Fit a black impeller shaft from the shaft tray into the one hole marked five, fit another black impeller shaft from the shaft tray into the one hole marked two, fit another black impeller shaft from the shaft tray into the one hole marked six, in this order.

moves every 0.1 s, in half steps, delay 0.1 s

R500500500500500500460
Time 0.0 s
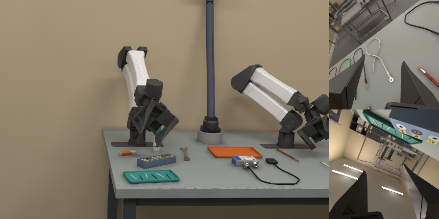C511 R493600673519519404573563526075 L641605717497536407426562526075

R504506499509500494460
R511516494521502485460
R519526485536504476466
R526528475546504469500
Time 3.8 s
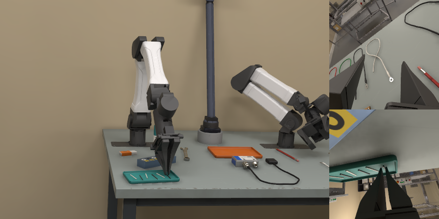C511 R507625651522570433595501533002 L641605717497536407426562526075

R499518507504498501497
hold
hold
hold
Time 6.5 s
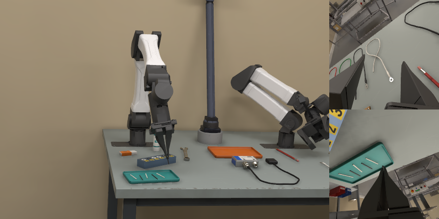C511 R507614658527584453596474510002 L641605717497536407426562526075

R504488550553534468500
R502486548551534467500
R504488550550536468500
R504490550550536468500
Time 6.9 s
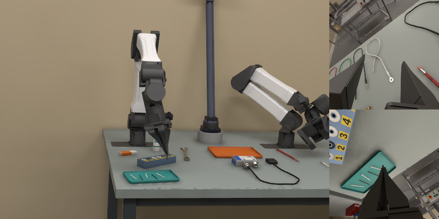C511 R506612663533588466592462489002 L641605717497536407426562526075

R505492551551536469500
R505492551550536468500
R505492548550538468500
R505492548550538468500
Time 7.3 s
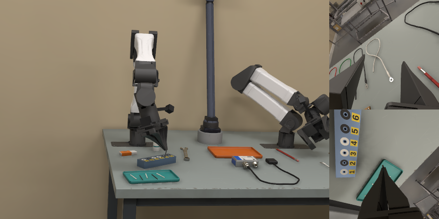C511 R505612670539589478583455466002 L641605717497536407426562526075

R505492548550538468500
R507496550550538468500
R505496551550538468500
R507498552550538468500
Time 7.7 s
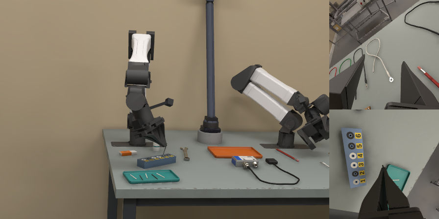C511 R504610674548587486570453445002 L641605717497536407426562526075

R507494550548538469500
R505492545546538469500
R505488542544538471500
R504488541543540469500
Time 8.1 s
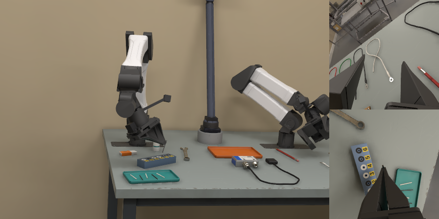C511 R503610680556582494553458426002 L641605717497536407426562526075

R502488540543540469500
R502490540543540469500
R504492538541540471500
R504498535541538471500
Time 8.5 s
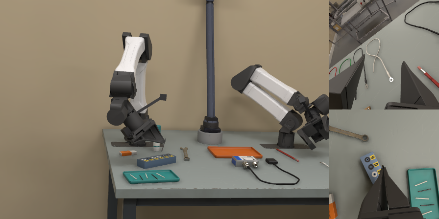C511 R502610686565576498534468412002 L641605717497536407426562526075

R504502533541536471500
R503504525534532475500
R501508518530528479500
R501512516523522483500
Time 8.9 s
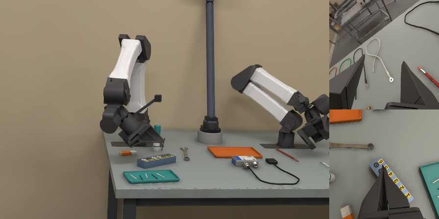C511 R501611690572569499517481403002 L641605717497536407426562526075

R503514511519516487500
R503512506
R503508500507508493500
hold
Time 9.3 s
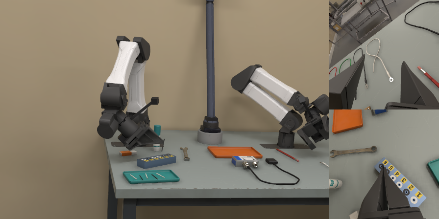C511 R501613693575566500510488401002 L641605717497536407426562526075

hold
hold
R501504496499504487500
R503506494496502482500
R503510494497502477500
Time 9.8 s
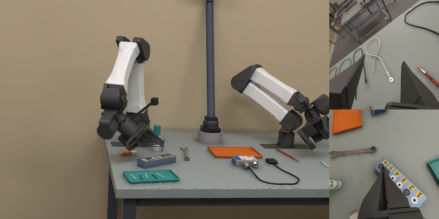C511 R501613692576565499509488401002 L641605717497536407426562526075

R504514496497502477500
R504512496499502482500
R503510497499502484500
hold
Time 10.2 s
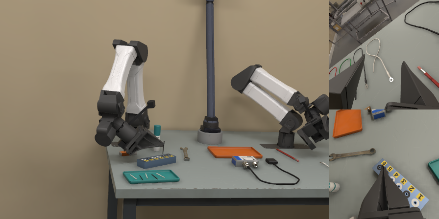C511 R502615692581558500508489401002 L641605717497536407426562526075

R501504499
hold
hold
hold
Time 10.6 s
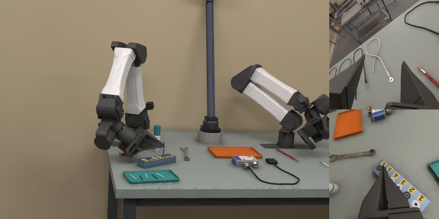C511 R502615692583556499507488401002 L641605717497536407426562526075

R499508504501498499500
R497512508503496503500
R497512511503494503500
R498512510
R498512510
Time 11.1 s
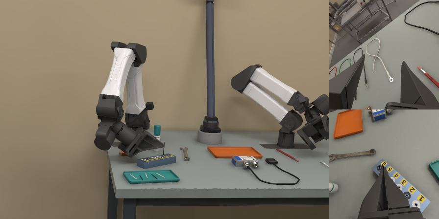C511 R502616692582557500509488401002 L641605717497536407426562526075

R499512507504496501500
R499512507
R499512507507498501500
R499514507
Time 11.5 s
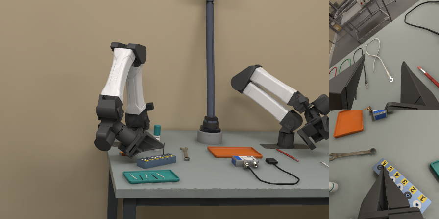C511 R502617692582557501509488401002 L641605717497536407426562526075

R499514507506498500500
R499516504
R499518504
R497518503
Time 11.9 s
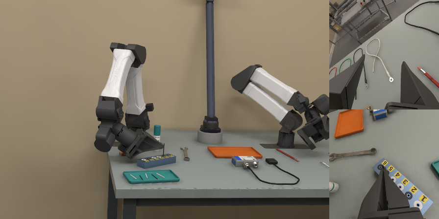C511 R502617692583556502509490401002 L641605717497536407426562526075

hold
hold
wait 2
R496518504496498504500
R494524503
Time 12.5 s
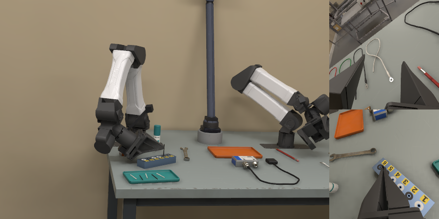C511 R502618692583556502508491401002 L641605717497536407426562526075

R496526504494500503500
R497524506
hold
hold
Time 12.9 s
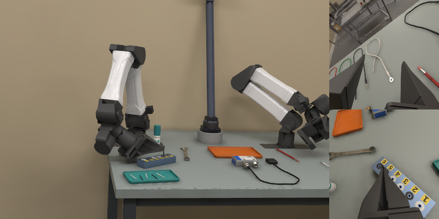C511 R502620693583556500508488401002 L641605717497536407426562526075

R499510504500500500500
R500504503
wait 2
R500502500500500500509
R500502500500500500509
R500502500500500500509
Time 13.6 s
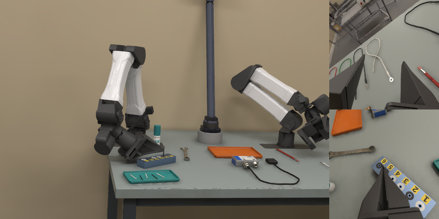C511 R502620692583556500508488401002 L641605717497536407426562526075

R500502500499500501509
R501506501500500508509
R500508503503500517509
R500510503503500523509
R499506501500500525509
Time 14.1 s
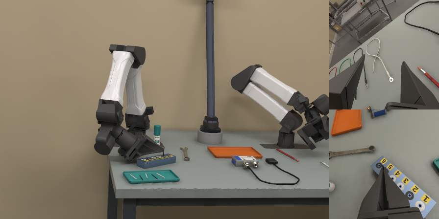C511 R502620692582557501509489401002 L641605717497536407426562526075

R499502501497500523509
R500500503497500520509
R500500503497500514509
R500502503498500510509
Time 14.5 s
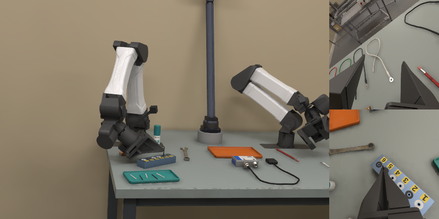C511 R502619692576565500510488401002 L641605717497536407426562526075

R499504501500500508509
R500506503500500506509
R500504503500498506509
R500504503499498504509
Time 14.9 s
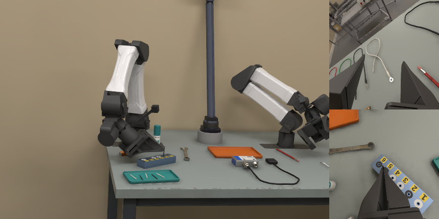C511 R502619692575566500510489401002 L641605717497536407426562526075

R500504503499498504509
R500502503499500504509
R500502503499500504509
R500502503499500504509
R500502503499498504509
R500502503499498504509
R500502503499498504509
R499502501499498504504
R497504497497500497500
R496506493496500490500
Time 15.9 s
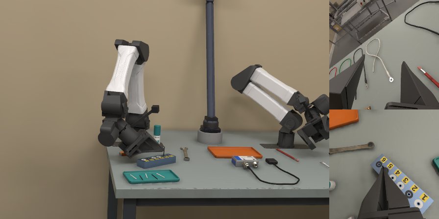C511 R502619692575566500510489401002 L641605717497536407426562526075

R492512491
R490518493499500490500
hold
hold
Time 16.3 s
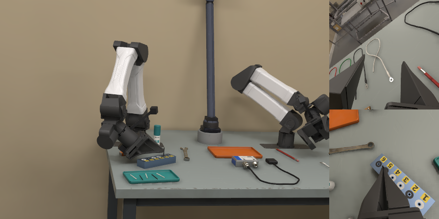C511 R502620692578563500508489401002 L641605717497536407426562526075

R497504494497498500500
R500498494497498500500
R500498494499500499500
R500498494
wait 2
R500498494499500499512
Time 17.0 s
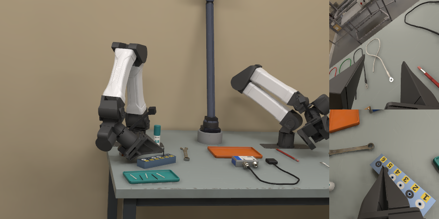C511 R502620692579562500508489401002 L641605717497536407426562526075

hold
hold
hold
hold
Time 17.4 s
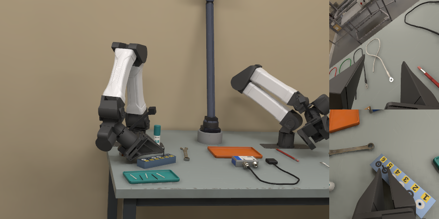C511 R502620692579562500508489401014 L641605717497536407426562526075

hold
R497474500501498499500
R490432510510496499500
R480394505508494500500
R472370486497490506500
R469378474483486511500
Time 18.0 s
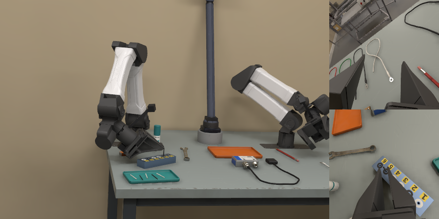C511 R500613691579561501509491401014 L641605717497536407426562526075

R478410474473478515500
R485446481470470518500
R490470484467466521500
R492482480462462524500
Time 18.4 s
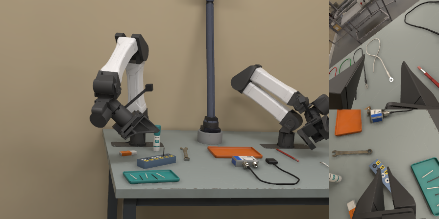C511 R497600685575566498517478404014 L641605717497536407426562526075

R492488474457460525500
R490490473455460525500
R488492470453462526500
R485492467453462526500
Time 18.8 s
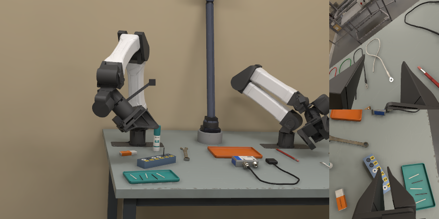C511 R496597681568573497535463414014 L641605717497536407426562526075

R488492465450462526500
R488492462449462528500
R488492459447460529500
R488492459446460531500
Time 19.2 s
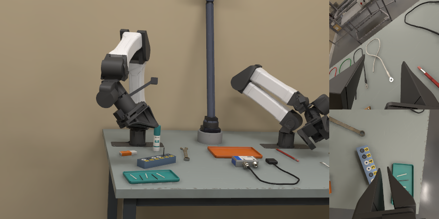C511 R496596677561579492552452430014 L641605717497536407426562526075

R488490456446460531500
R488490456446462531500
R489490457445462532500
R488490459445462532500
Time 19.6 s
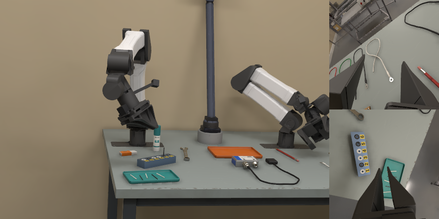C511 R495596672554583486569447450014 L641605717497536407426562526075

R489490460445462532500
R488490459445462532500
R490492459445462532500
R490494459445464532500
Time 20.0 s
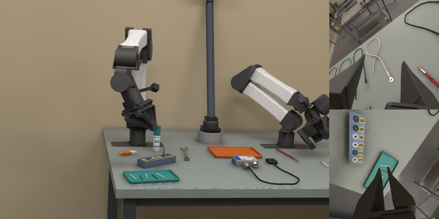C511 R495596668547585477581448474014 L641605717497536407426562526075

R490496462447464532500
R492500463449466533500
R492500460449466533500
R492500457447466535500
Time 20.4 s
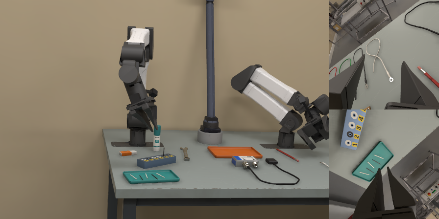C511 R495595664541584465590456498014 L641605717497536407426562526075

R493498456446468533500
R493498453445468535500
R493498450443470533500
R495500449443470533500
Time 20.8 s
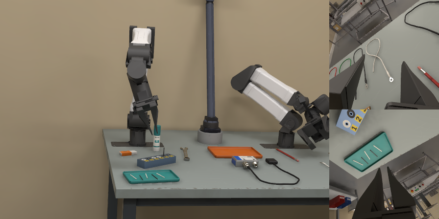C511 R496597660536581454593470520014 L641605717497536407426562526075

R496502448443472533500
R499506448443474533500
R502512451445476532500
R503532452452478528500
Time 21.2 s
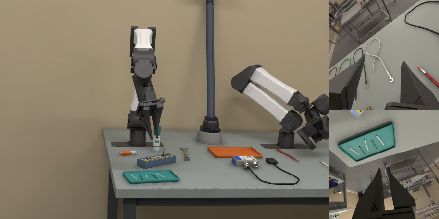C511 R496600656532575442592488536014 L641605717497536407426562526075

R500562449462484521500
R498584452474490514500
R492596457486496508500
R489598469496498507500
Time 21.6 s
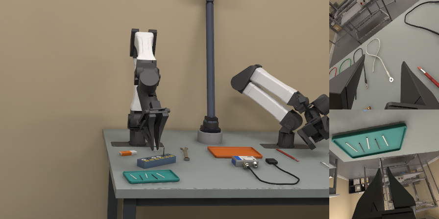C511 R497609652530570435590502544014 L641605717497536407426562526075

R489586486501500504500
R490560493
R492536494497500503500
R493518493497500503500
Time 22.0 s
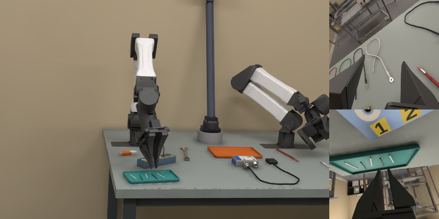C511 R496622651530572437590502544014 L641605717497536407426562526075

hold
hold
hold
R493514493497502503500
R493516490
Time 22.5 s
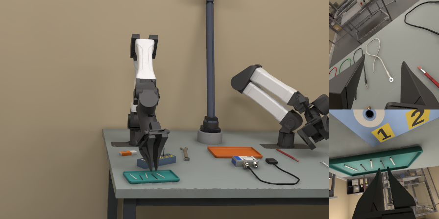C511 R496622650530571436589503545014 L641605717497536407426562526075

R494524491
R493532499
R494538506503502503500
R494538508506502503500
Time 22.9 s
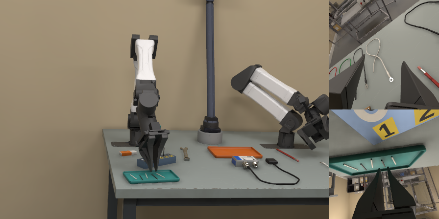C511 R496623649530570435590504544014 L641605717497536407426562526075

R496530507
hold
hold
hold
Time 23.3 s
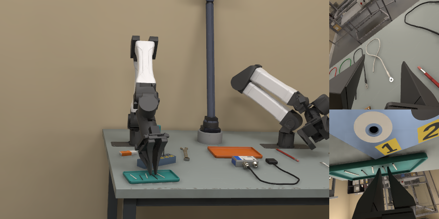C511 R496625649529570435590503544014 L641605717497536407426562526075

hold
R496518504504502501495
hold
R496518504504502501497
hold
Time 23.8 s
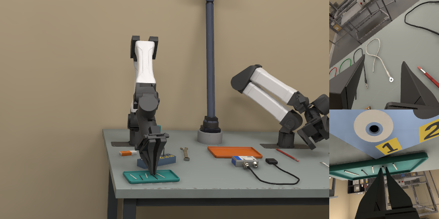C511 R496625649529570435590503544002 L641605717497536407426562526075

R496516504504502501497
hold
hold
R496516504504502501504
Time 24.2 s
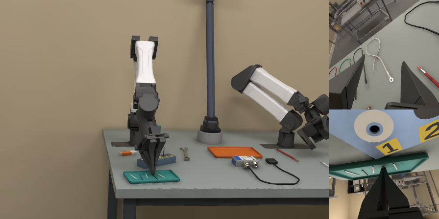C511 R496625649529570435590503544002 L641605717497536407426562526075

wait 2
R497506506
R497484508
R497464506503500500500
R499446499500500500500
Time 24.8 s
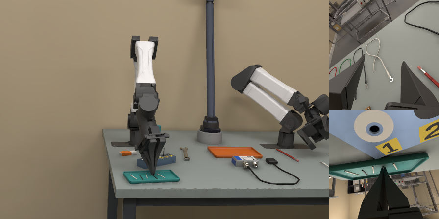C511 R496625650529571436590503544002 L641605717497536407426562526075

R500438494496500501500
R500442489
hold
hold
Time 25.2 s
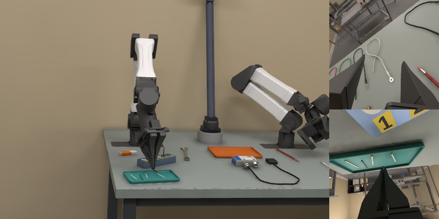C511 R496619649529570435590504544002 L641605717497536407426562526075

hold
R499488507509506494500
R500490514519512487500
R500494523528516483500
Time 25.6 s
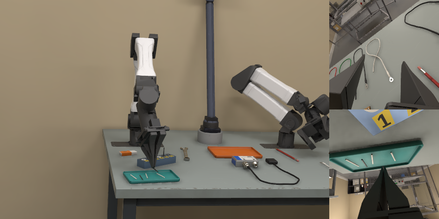C511 R496619650529572437590502543002 L641605717497536407426562526075

R501498527534520478500
R501498530541522474500
R503498531547526471500
R504494533550530468500
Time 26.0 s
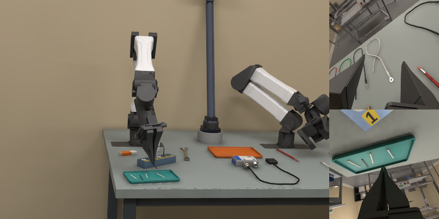C511 R495617652530577443593488534002 L641605717497536407426562526075

R504488533548532467500
R505486537548534467500
R505488540550534465500
R505490540551536467500
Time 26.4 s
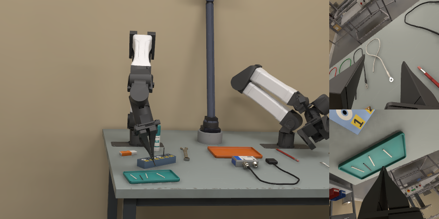C511 R494614654534582453594471517002 L641605717497536407426562526075

R505490537551536467500
R504488535548538467500
R504488535548538467500
R504488538548538467500
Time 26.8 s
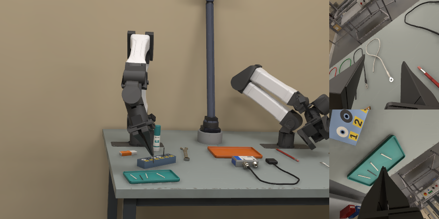C511 R493613658538585463590458495002 L641605717497536407426562526075

R504488535548538467500
R504488535548538467500
R503488534546540466500
R503488534546540466500
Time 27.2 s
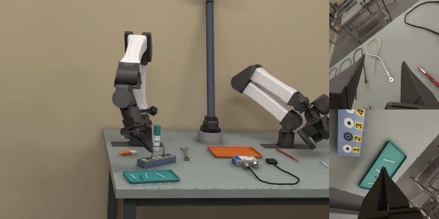C511 R492612662544586473581449471002 L641605717497536407426562526075

R503488534547540468500
R504490533547540468500
R503492531547540468500
R503490531547540468500
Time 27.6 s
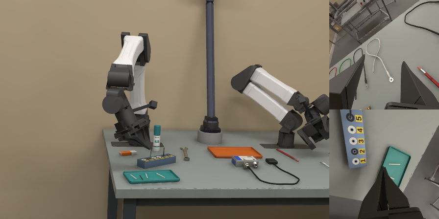C511 R491611667550584481568448448002 L641605717497536407426562526075

R503490531547540468500
R504492533547540468500
R504494533547540468500
R504498535548542467500
